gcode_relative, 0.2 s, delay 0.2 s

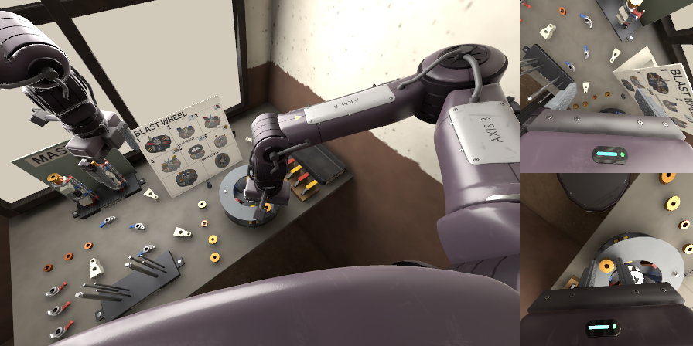R 381 -91 906, 0 0 -100, 36 93 0, 36. L 511 257 1050, 0 0 -100, 94 -34 0, 110. Base. Camera 126 -14 1475, 55 -12 -83, -21 -98 0

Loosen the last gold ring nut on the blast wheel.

T1 G91 G1 X0.3 Y0.7 Z0.7 A0.0 B0.0 C-24.5 S35.8
